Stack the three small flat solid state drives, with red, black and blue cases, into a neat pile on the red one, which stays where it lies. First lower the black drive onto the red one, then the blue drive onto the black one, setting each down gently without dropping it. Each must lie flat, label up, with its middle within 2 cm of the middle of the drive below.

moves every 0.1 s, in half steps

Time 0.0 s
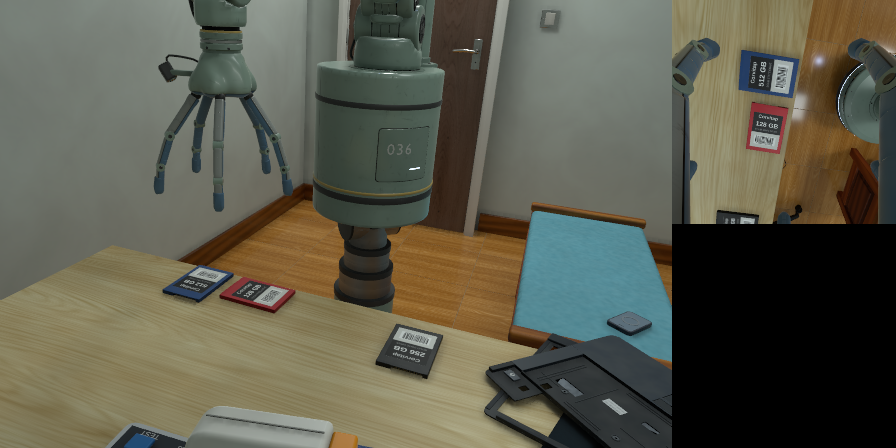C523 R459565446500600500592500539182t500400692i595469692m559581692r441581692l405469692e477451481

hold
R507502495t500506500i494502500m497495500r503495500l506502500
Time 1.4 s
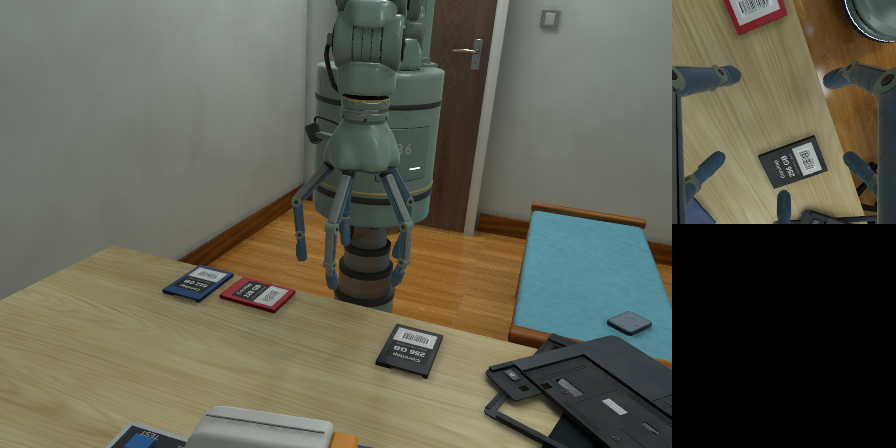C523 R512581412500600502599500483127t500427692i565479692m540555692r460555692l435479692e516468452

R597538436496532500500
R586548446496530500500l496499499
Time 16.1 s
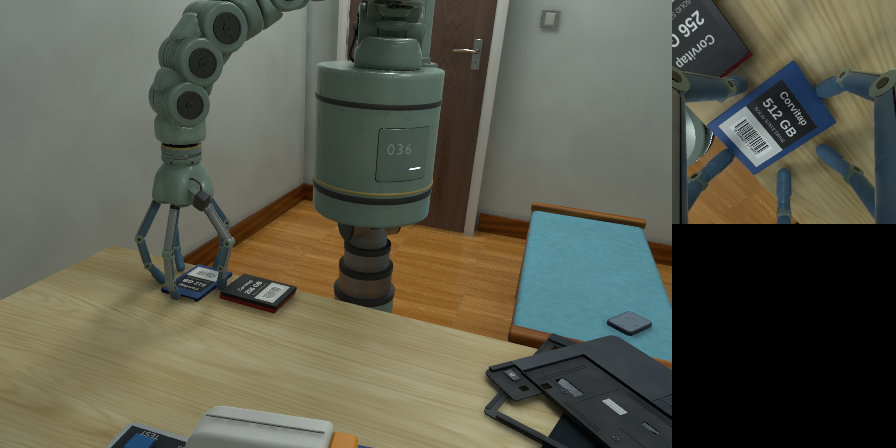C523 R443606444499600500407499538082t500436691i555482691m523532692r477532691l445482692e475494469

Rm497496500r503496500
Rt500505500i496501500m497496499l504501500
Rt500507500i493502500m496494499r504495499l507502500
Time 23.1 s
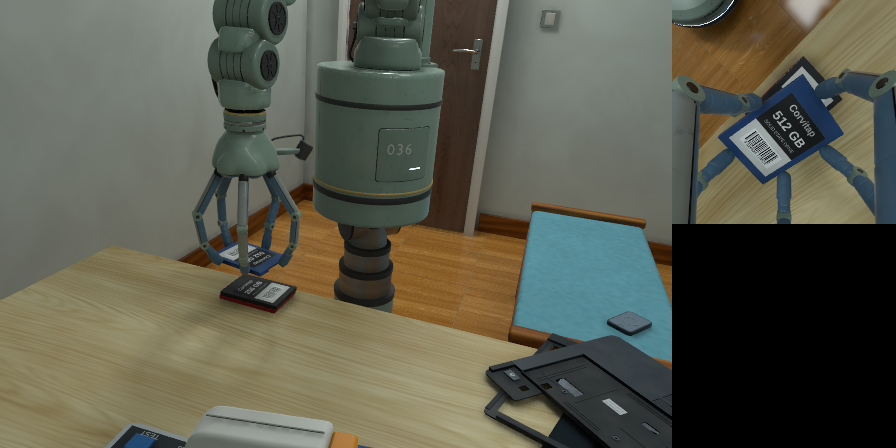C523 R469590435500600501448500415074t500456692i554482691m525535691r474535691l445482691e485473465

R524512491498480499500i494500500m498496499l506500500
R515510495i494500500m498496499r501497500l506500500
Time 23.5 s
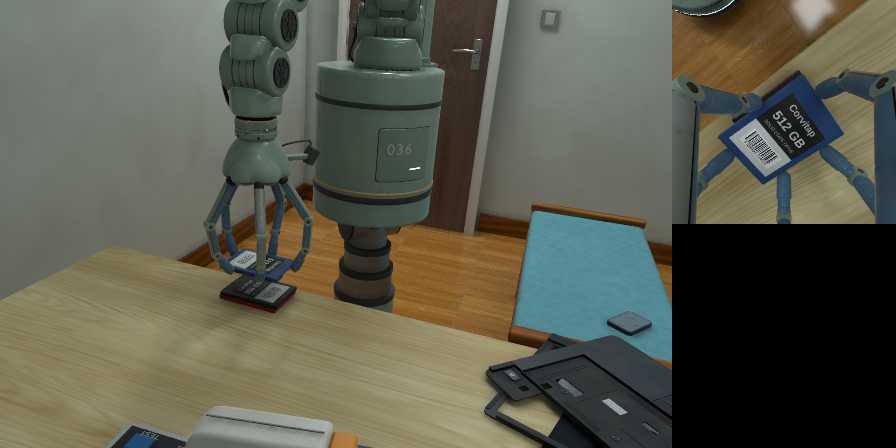C523 R473592433500600500460500408074t500456692i554482691m525535691r474535691l445482691e487474464

Ri494500500m499496500r501497500l506500500
R500502500i494500500m498496500r501497500l506500500
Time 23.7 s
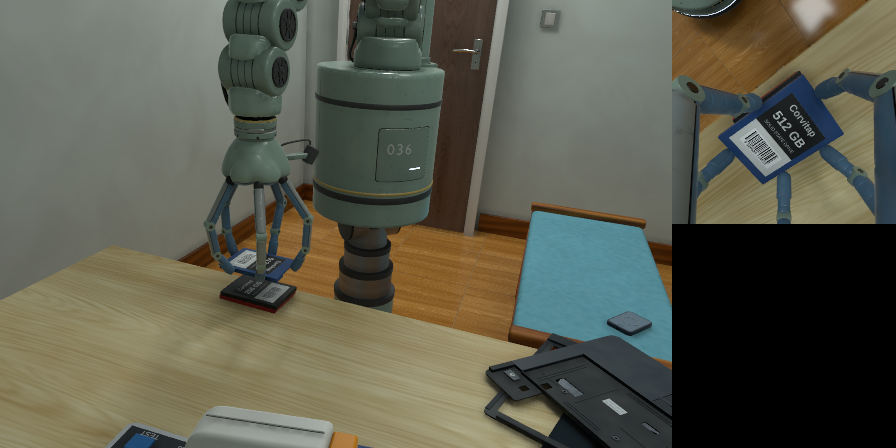C523 R473592433500600500460501408075t500456692i554482691m525535691r474535691l445482691e487474464

R500512500i494500500m498495499r501497499l506500500
R500524500i494500500m498495499r501497499l506500500
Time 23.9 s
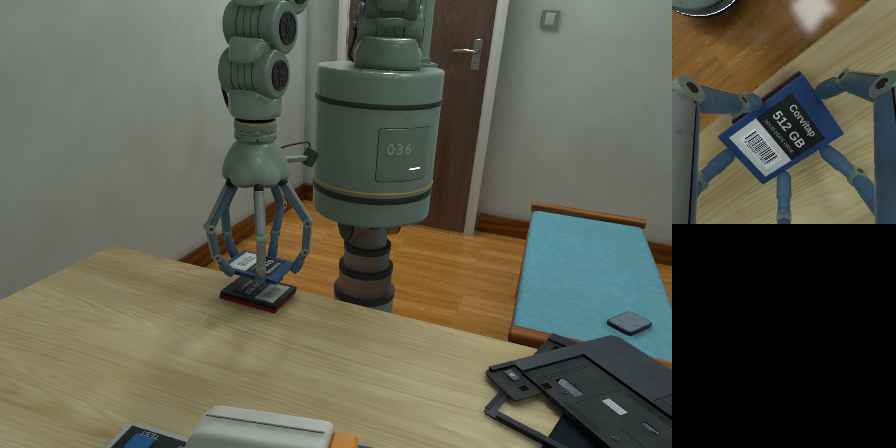C523 R473594433500600500460501408074t500456692i554482691m525535691r474535691l445482691e487475464

R500536500i494500500m499496499r501497500l506500500
R500542500i494500500m499496499r501497500l506500500
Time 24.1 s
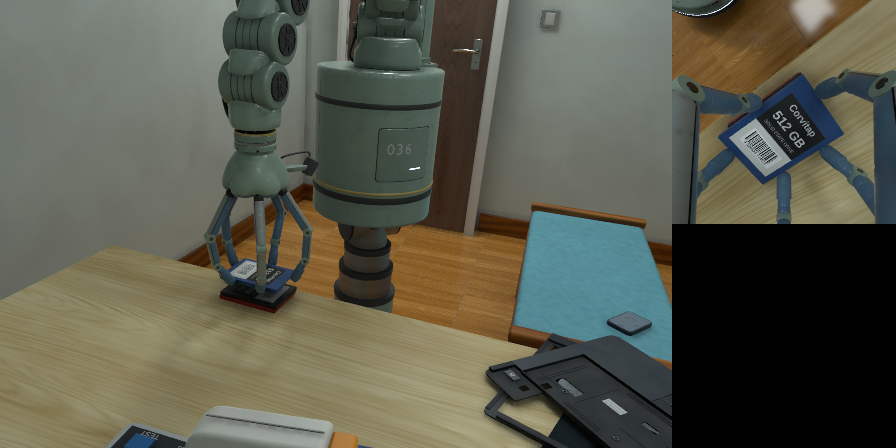C523 R473597433500600501460501408074t500456692i554482691m525535691r474535691l445482691e488478463

R499532502i494500500m499496499r501497500l506500500
R500516500i494500500m499496500r501497500l506500500
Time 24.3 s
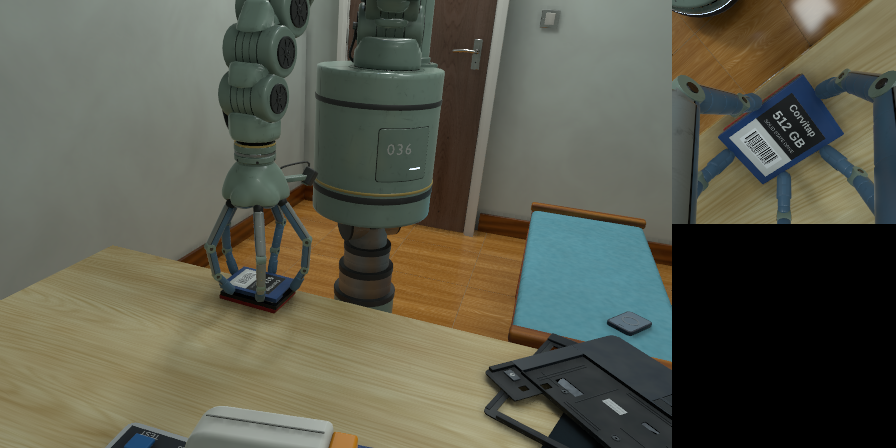C523 R473601433500600501460501408075t500456692i554482691m525535691r474535691l445482691e488481462

R500508500i494500500m499496500r501497500l506500500
R500508500i494500499m499495499r501497499l506500499
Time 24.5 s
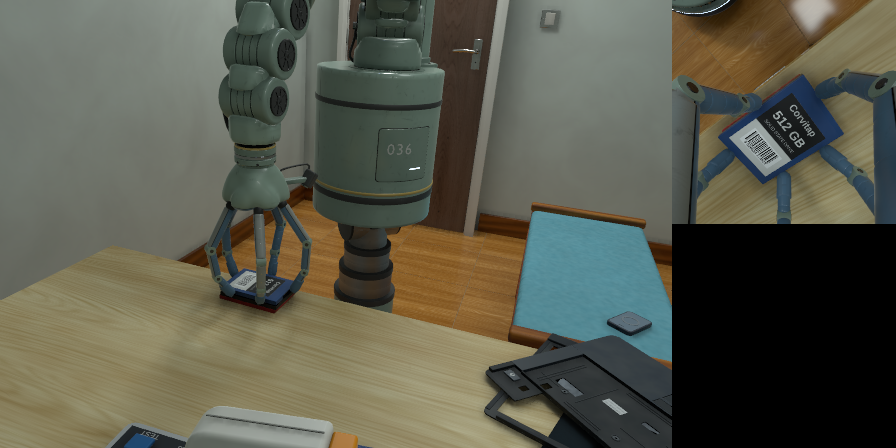C523 R473602433500600501460501408075t500456692i554482692m525535692r474535692l445482692e488482461

Ri494500500m499495499r501497499l506500500
Ri494500500m499496499r501497499l506500500
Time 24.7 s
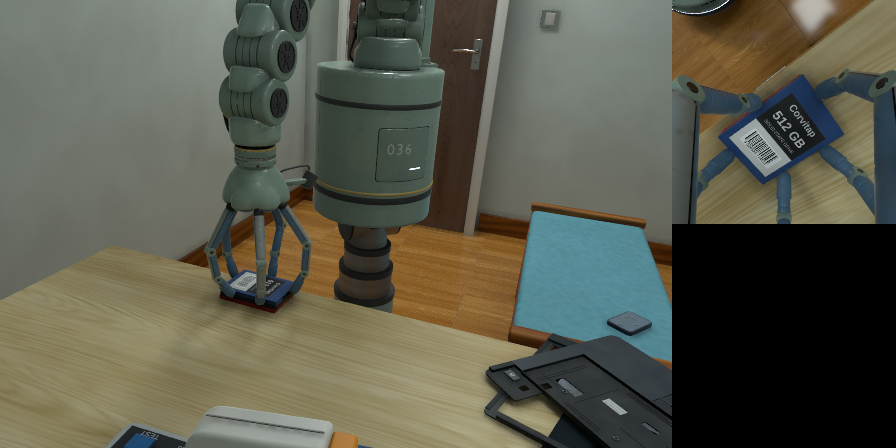C523 R473602433500600500460500408074t500456692i554482691m525535691r474535691l445482692e488482461

Ri494500500m499496500r501497500l506500500
Ri494500500m499496500r501497500l506500500
Rt500504500i495500500m499497500r500498500l505500500
Rt500501500i498500500m500499500r500499500l502500500
Rt500499500i501500500m500501500r500501500l499500500
Rt500499500i501500500m501501500r499501500l499500500
Rt500498500i502499500m501502500r499502500l498499500
Rt500498500i502499500m502502500r498502500l497499500
Rt500493500i505498500m504506500r496506500l495498500
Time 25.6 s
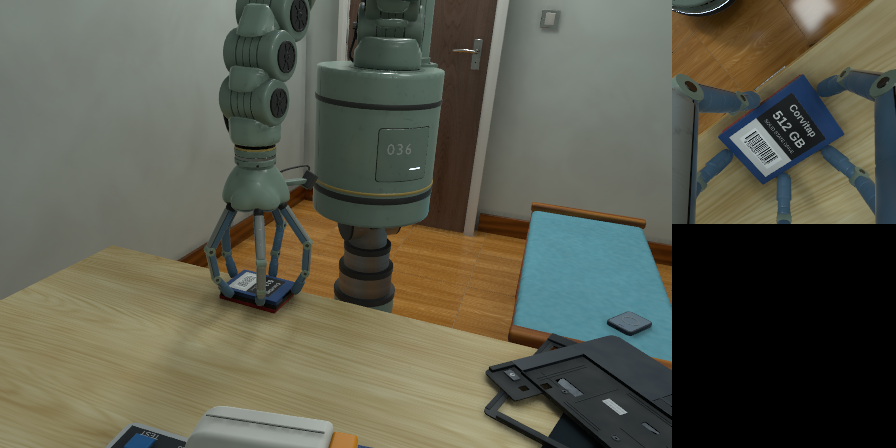C523 R473602433500600500460500408080t500453692i557482692m527537692r473537691l443481692e488482462

Rt500487500i510497500m509512500r492511500l490497500
Rt500487500m508511500r492511500
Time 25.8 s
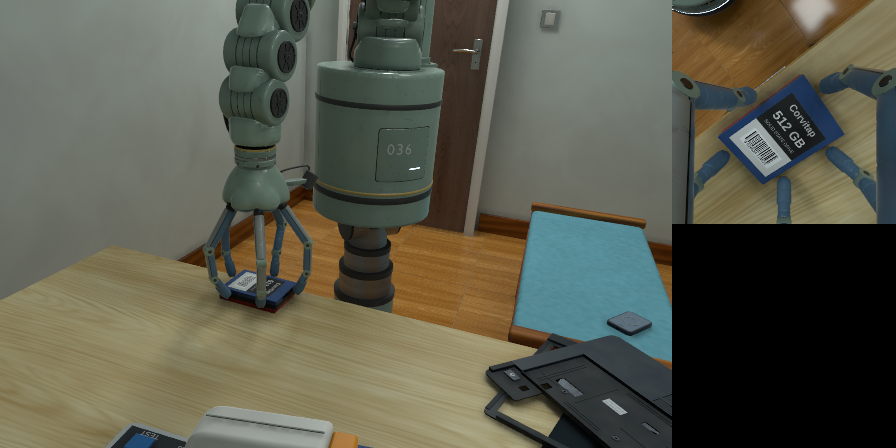C523 R473602433500600500460500408088t500448692i560481692m529540692r470541691l440480692e488482461

Ri504499500l496499500
R500498500t500496500i501500500m503504500r497504500l499500500
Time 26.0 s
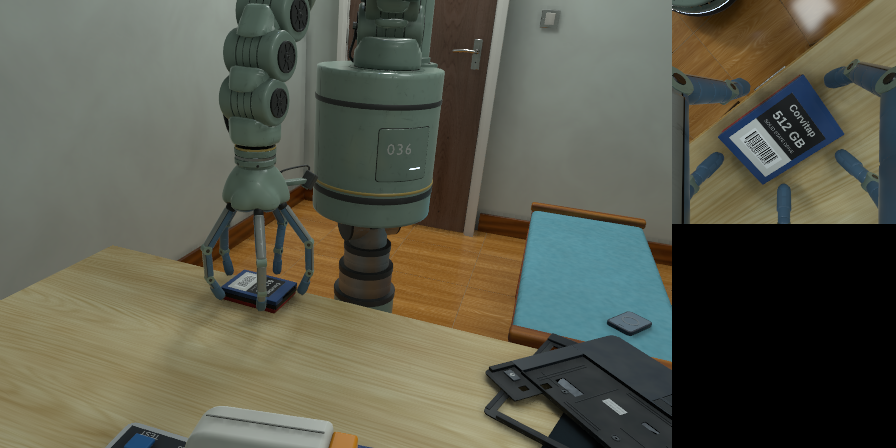C523 R473602433500600500460500408109t500438692i566479692m536549692r464549691l434478692e488482461

R500484500t500493500i506498500m505507500r495507500l494498500
R502464501t500488500i511496500m508511500r492510500l489496500
